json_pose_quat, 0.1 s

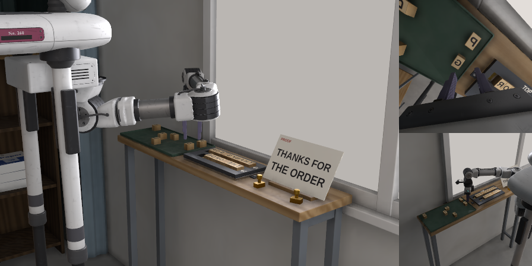R 700 82 64, 0 0 -100, 75 -66 0, 42. Base. Camera -407 -1441 564, 58 77 -25, 80 -60 0
{"arm": {"position": [0.700, 0.082, 0.064], "rotation": [0.001, -0.911, -0.413, 0.000], "gripper": 0.042}, "base": [0.000, 0.000, 0.000]}

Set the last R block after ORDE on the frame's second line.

{"arm": {"position": [0.710, 0.132, 0.064], "rotation": [0.001, -0.953, -0.303, 0.000]}}
